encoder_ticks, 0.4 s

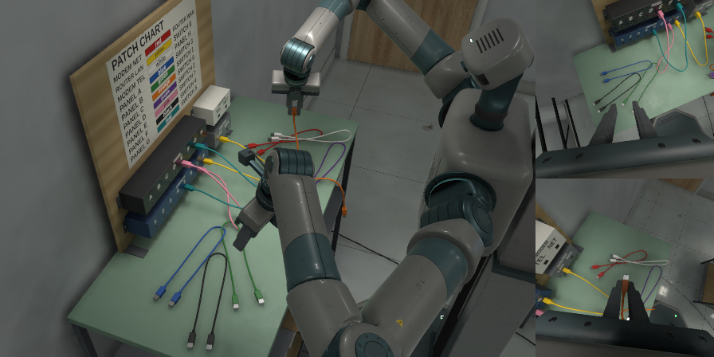R joints 119 29 -110 116 -79 98 -26, 537 -206 219, 11 -41 -91, -96 -27 1, 14. L joints 129 73 -104 135 -82 83 -133, 473 337 258, 35 -10 -93, -26 -96 1, 36. Torso joints 632. Base. Camera 211 977 1054, 24 -70 -67, -94 -34 2
3406,2377,799,3365,1147,3164,1757,14,3514,2880,860,3581,1119,2995,529,36,632,0,0,2048

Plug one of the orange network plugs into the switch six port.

3377,2279,845,3307,1084,3131,1587,0,3514,2880,860,3581,1119,2995,530,36,632,0,0,2048
